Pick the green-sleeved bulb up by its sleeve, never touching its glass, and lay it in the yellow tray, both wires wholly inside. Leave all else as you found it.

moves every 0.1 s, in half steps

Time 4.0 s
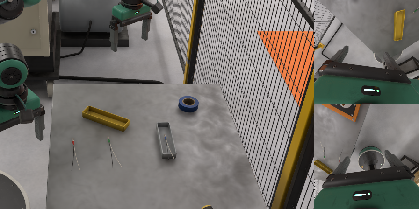C536 R437703474501600500426500433110e350660444 L496703600500600500425500434110e463661686

R497498500 L497498500500500500493
L495502486500504500500
L492506461500508500482
L490512450500510500500e557558458
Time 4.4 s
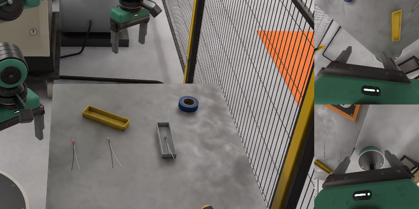C536 R437703474500600500426500433110e350660444 L495704595499600500423499436091e468666683

L492512457500508500500e536518465
L492508464500506500500e514464475
L490504467498506499500e501430476
L492504467498508499500e498422473
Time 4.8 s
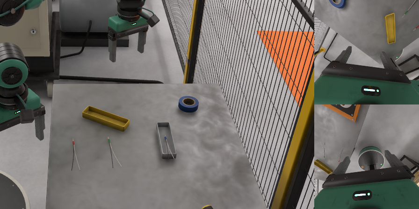C536 R437703474500600500426500433110e350660444 L494706587500600500420500440091e472662677

L492506467498508499500e498428469
L493512452498510499488e505424454
L490518430500514500500
L487524408500518500477
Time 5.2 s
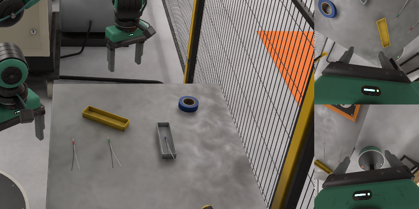C536 R437703474500600499426500433110e350660444 L493710575500600501415500447069e473646668

L484530395498522499500
L483534392498522499488
L484536395497522500500
L485540396497522500493
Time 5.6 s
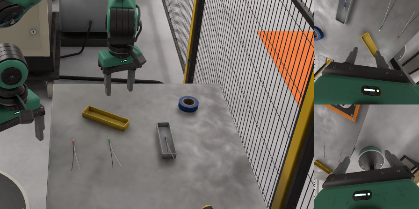C536 R437703474500600500426500433110e350660444 L490718553499600501408500461048e479634643

L486544399498522499500
L487546408498520499500
L488544426498518499500
L491538446498514499500
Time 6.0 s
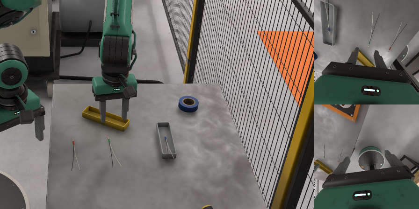C536 R437703473500600500426500433110e350660444 L488728535500600501403500474048e483632621

L495528466498510499500
L497518480497506500500
L497510490
Le508514496
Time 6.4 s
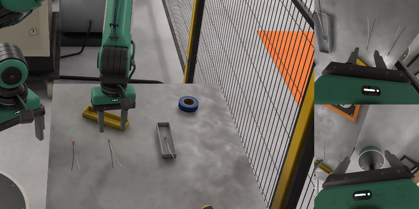C536 R437703474500600500426500433110e350660444 L487732531499600500402500478048e484634614

hold
hold
L497498500
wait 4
L494496501
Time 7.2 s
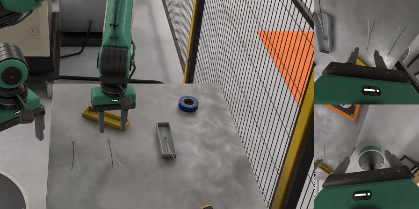C536 R437703474500600500426500433110e350660444 L488732531500600500403500478048e485635615

hold
hold
hold
L494512505501500498468
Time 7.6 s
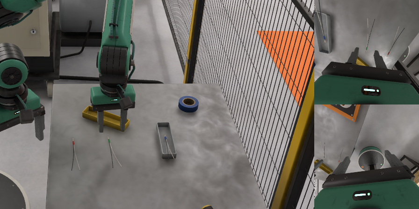C536 R437703474500600500426500433110e350660444 L487731531500600500403500478047e485635615

L490526507
L488540509
L491542508
L494540505
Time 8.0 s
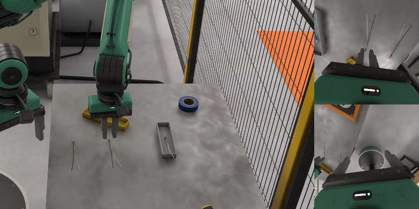C536 R437703474500600500426500433110e350660444 L486740533500600501403500478016e486637613

L495534504
L496524502
L496514502
L497508500
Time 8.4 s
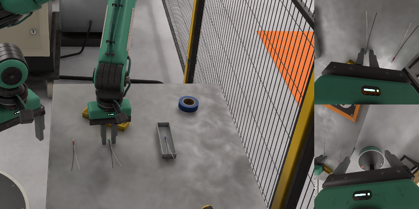C536 R437703474500600500426500433110e350660444 L485745533500600501403500478016e487639611

hold
hold
L497498500498500499484
hold
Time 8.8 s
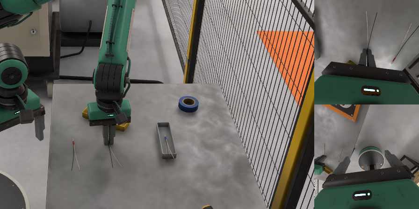C536 R437703474500600500426500433110e350660444 L485745533501600500403501478004e487640611

hold
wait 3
L497490500
L497478500
L497464500
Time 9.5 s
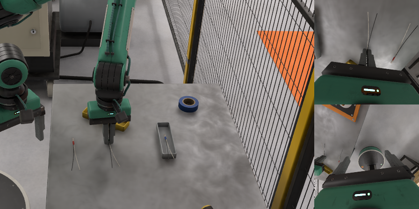C536 R437703474500600500426500433110e350660444 L485744533501600500403501478003e487639612

L497452500
L500448500
L498452499
L498466499
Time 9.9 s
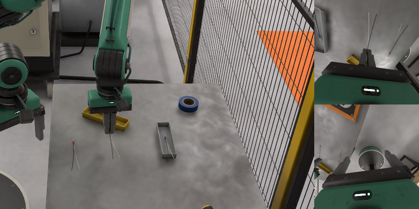C536 R437703474500600500426500433110e350660444 L486734533501600500403501478003e485635616

L497480500
L497490500
hold
hold
